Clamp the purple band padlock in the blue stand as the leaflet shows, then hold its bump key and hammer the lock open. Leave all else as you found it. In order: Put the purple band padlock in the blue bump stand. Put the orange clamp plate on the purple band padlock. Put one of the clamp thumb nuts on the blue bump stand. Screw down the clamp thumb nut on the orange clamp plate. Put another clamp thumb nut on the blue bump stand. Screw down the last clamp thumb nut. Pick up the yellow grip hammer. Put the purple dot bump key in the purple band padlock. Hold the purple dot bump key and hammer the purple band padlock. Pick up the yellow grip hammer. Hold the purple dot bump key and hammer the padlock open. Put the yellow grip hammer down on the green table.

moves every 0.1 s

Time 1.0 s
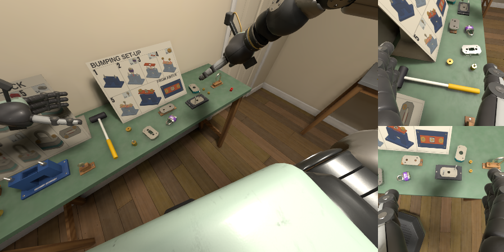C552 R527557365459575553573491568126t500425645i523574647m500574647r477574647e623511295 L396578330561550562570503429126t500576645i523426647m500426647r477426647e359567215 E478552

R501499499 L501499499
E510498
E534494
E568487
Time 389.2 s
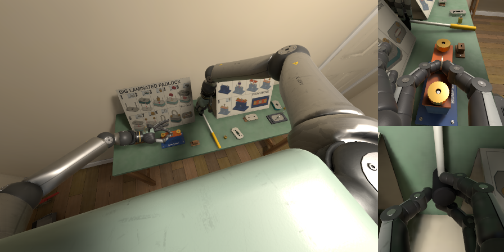C558 R525670390495599514407501463027t500480644i523507645m500525647r477497643e576556339 L473661337589534529530503405000t500509644i523423646m500495647r477424646e381601251 E484558

R501495499 Lt500485493m500526485
R500490498 Lt500483491m500529482
R501484493 Lt500485493m500526484
R502481489e508486498 Lt500492496i500502501m500518491r500501501
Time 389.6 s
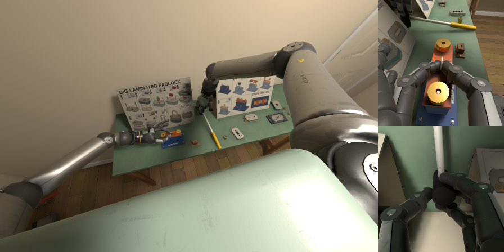C558 R525665388495599515407501463027t500480644i523507645m500525647r477496643e578553339 L473661336589534529529503405000t500508644i523422645m500495646r477423645e381601251 E484558

R503480485t500513495m500486496r500499500 Lt500492497i500501501m500516492
R504482485t500515494i500493497m500484495r500498499
R502489490t500517493i500492497m500483495r500497499 Lt500491496m500518490r500499500
Rt500518493i500491497m500482495r500497499 Lt500488494i500499500m500522488
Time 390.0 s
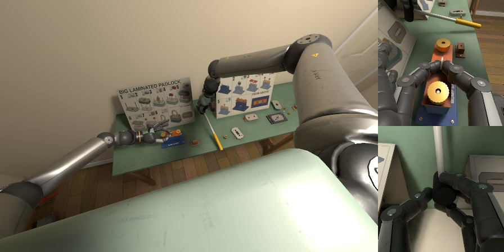C558 R526660384495599515407501463026t500481643i523507646m500526647r477494642e582549338 L472661337589534529530503405000t500509644i523423646m500495647r477423645e381601251 E484558

Lt500486493m500525485
R500499499t500518493i500491496m500481494r500498499 Lt500484492m500527483
R500501500 Lt500490496i500501500m500519490r500502501
R499507506 Lt500492497m500516492r500502500
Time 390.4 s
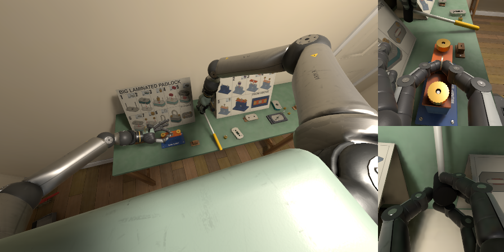C558 R526661385495599515407501463026t500482644i523507646m500526647r477492641e582549338 L472661337589534529530503405000t500508644i523423646m500495647r477423646e381601251 E484558

R498513511 Lr500501500
R498515507 Lt500491495m500518490
R500515502 Lt500488494m500522488r500498499
R500512499 Lt500492496m500517491r500499500
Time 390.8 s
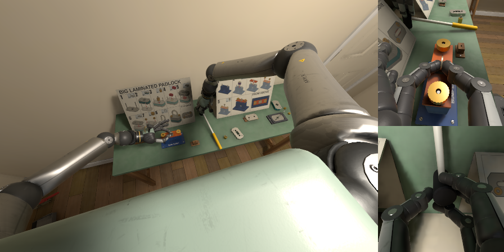C558 R525668387495599514407501463026t500482644i523506645m500526647r477492641e578553339 L473661337589534529529503405000t500509644i523423646m500495647r477423645e381601251 E484558

R501507498m500479493
R500504498
R500502499
R500500499 Lt500489495i500499500m500520489
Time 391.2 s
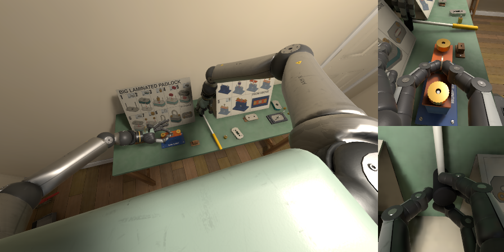C558 R525670388495599514407501463026t500481644i523506645m500526647r477492641e577555339 L472661337589534529530503405000t500509644i523423646m500495647r477423646e381601251 E484558

Lt500487494m500523487
Lt500492496m500516491
hold
R500499499t500513496i500495499m500485496
Rt500504499i500499500m500496499
Rt500499500i500501500m500501500r500501500
hold
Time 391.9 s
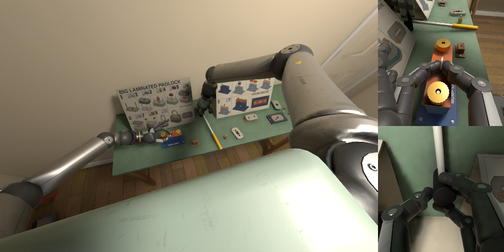C558 R525670388495599514407501463030t500480644i523507645m500528647r477493641e577555339 L473661337589534529530503405000t500509644i523422645m500494646r477423646e381601251 E484558

Rr500502500
Rt500499500i500501500m500501500
Rt500497500i500504500m500503500r500505501
Rt500491500i500512500m500507499r500515503
Rt500489500i500517500m500510499r500522504
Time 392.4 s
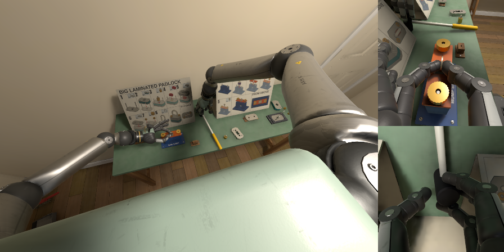C558 R525670388495599514407501463041t500475644i523513645m500534647r477501642e577555339 L473661337589534529530503405000t500509644i523422645m500494646r477423646e381601251 E484558

Rt500489501i500525501m500511499r500529504
Rt500494500i500523500m500507499r500533502
Ri500518499r500529500
R501499498t500501500i500503500m500498500r500515500
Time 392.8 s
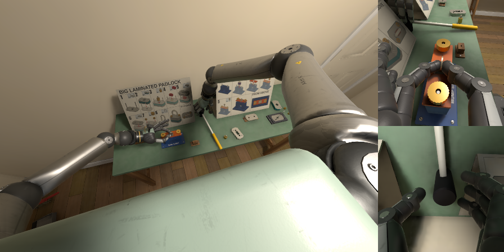C558 R525670388495599514407501463057t500467645i523538645m500543646r477536645e577555339 L473661337589534529530503405000t500509644i523422645m500494646r477423646e381601251 E484558

Ri500494501m500495500r500499501
Rm500494500r500493501
R500499499i500494501m500495500r500493501
Rm500496500
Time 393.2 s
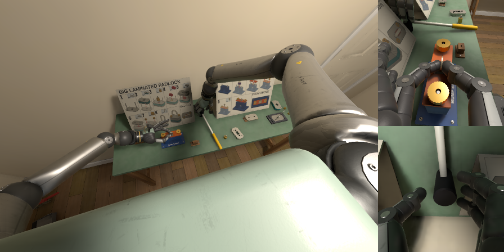C558 R525670388495599514407501463050t500469645i523530646m500537646r477531646e577555339 L473661337589534529530503405000t500509644i523422645m500494646r477423646e381601251 E484558

Rm500496500
hold
Rm500497500
Rm500497500
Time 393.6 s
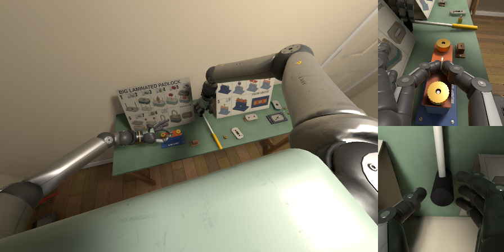C558 R525670388495599514407501463047t500469645i523529647m500533646r477530646e577555339 L473661337589534529530503405000t500509644i523422645m500494646r477423646e381601251 E484558

Rm500497500
Rm500497500
hold
hold
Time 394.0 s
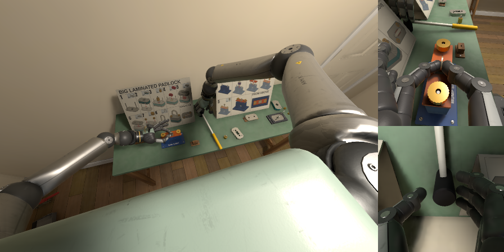C558 R525670388495599514407501463044t500469645i523529647m500530646r477530646e577555339 L473661337589534529530503405000t500509644i523422645m500494646r477423646e381601251 E484558

hold
R500489499
R501480498500498500500
R505480492500492499500
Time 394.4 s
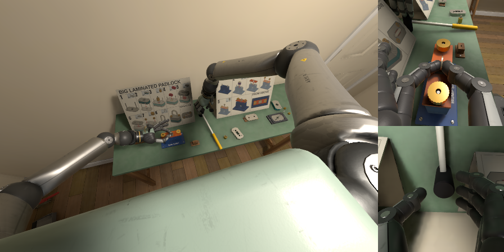C558 R526665387495599514408501460043t500469645i523529647m500530646r477530646e579553338 L473661337589534529529503405000t500509644i523422645m500494646r477423646e381601251 E484558

R509486487500485498500e509486498
R510493486501479497500e510492496
R508497489501473496500e509499497 Lt500491496m500518491e501500502
R504499492501470496500 Lt500488495m500521489
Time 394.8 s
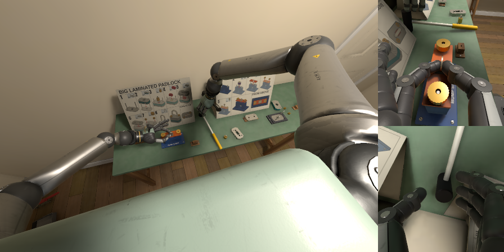C558 R529662382495599514427506432043t500469645i523529647m500530646r477530646e584549337 L472661337589534529530503405000t500509644i523422645m500494646r477423646e381601251 E484558

R501499497501469496500e497500500 Lt500486493m500524486
R499499499501468496500e496503502 Lt500488494m500522488
R498499499501468496500 Lt500492496m500516492
R499499498501469496500
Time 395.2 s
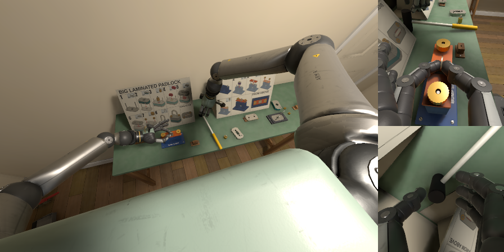C558 R529662382495599512468510406043t500469645i523529647m500530646r477530646e584549337 L472661337589534529529503405000t500508644i523422645m500494646r477423646e381601251 E484558

R499499498501469496500
R500499499501469496500
R499499500501469496500e493500503
R494499505501471496500
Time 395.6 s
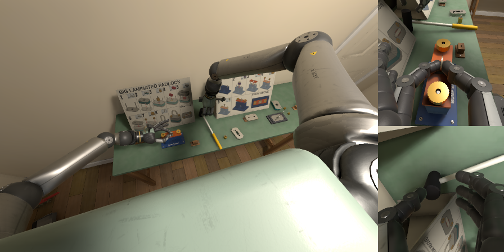C558 R528663382495599511514511402043t500469645i523529647m500530646r477530646e582547338 L472662337589534529530503405000t500509644i523422645m500494646r477423646e381601251 E484558

R489501510501474496500
R489502510501481497500
R493504506501488499500e489508504
R497503502
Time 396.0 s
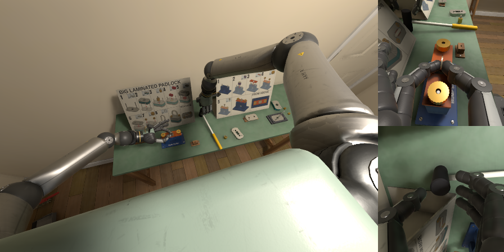C558 R524664386496599510539511409043t500469645i523529647m500530646r477530646e575548340 L473661337589534529529503404000t500509644i523422645m500494646r477423646e381601251 E484558

R501500500500499500500
R501498500
hold
R500500498
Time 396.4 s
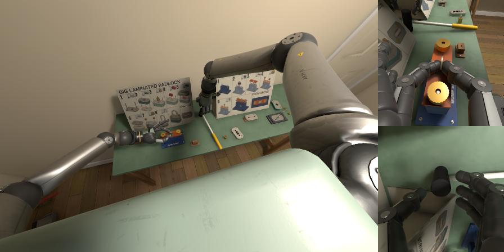C558 R524664387496599510540511409043t500469645i523529647m500530646r477530646e574548340 L472661337589534529530503405000t500509644i523422645m500494646r477423646e381601251 E484558

R500506499500500501500
R500512500499500503500
R500512500 Lt500491496m500518491
R500509500 Lt500492496m500516492
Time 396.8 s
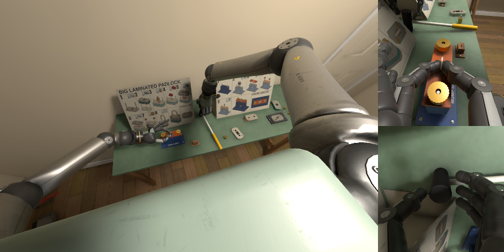C558 R524669387494599509539511409043t500469645i523529647m500530646r477530646e574551340 L472661337589534529530503405000t500509644i523422645m500494646r477423646e381601251 E484558

R499505499
R500502499
hold
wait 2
Rt500503500i500496500m500497500r500497500
